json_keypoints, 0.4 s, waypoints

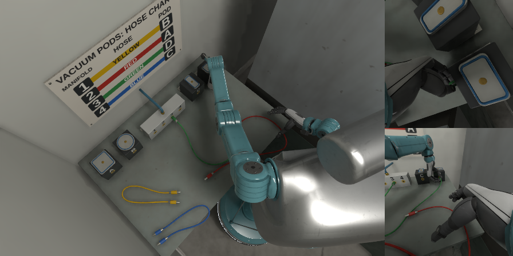R 323 14 131, -6 63 -77, 100 8 -1, 96, tips 15 -12 123, 21 106 124, 4 106 125. L 623 216 50, 53 -48 -70, 59 -38 71, 7, tips 12 -36 124, 25 -58 126, 5 -59 125. Base. Camera -52 426 1181, 35 -4 -94, -10 -100 1
{"right": {"points": [330.0, -61.9, 223.8, 265.1, 9.4, 131.8, 380.7, 18.6, 130.4], "thumb": [15.0, -11.9, 123.1], "index": [21.2, 105.6, 124.2], "middle": [4.0, 106.2, 125.3]}, "left": {"points": [559.7, 274.1, 133.8, 631.3, 210.8, 59.9, 615.1, 221.1, 40.5], "thumb": [11.6, -35.9, 124.0], "index": [24.7, -58.0, 126.0], "middle": [5.2, -58.6, 125.2]}, "base": [0.0, 0.0, 0.000]}

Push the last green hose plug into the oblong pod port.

{"right": {"points": [330.5, -61.6, 223.6, 265.5, 9.6, 131.6, 381.1, 18.8, 130.2]}, "left": {"points": [571.8, 281.4, 137.5, 642.4, 220.2, 61.6, 630.7, 227.7, 47.3], "thumb": [18.8, -68.2, 108.6], "index": [20.5, -40.1, 118.1], "middle": [5.1, -42.5, 117.1]}, "base": [-0.2, -0.1, 0.000]}
